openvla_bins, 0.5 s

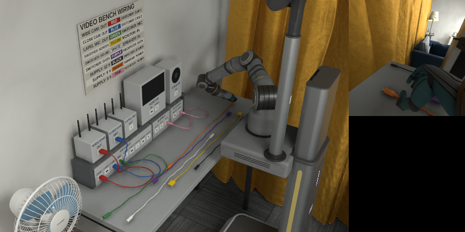R 307 -88 2316, 33 40 86, 85 28 -45, 12, tips 14 22 90, 14 56 91, 6 36 62. Base. Camera 1174, 0 -85 -52

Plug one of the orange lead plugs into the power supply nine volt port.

138 135 153 128 132 130 36 128 128 128 128 128 128 128 128 128 128 128 128
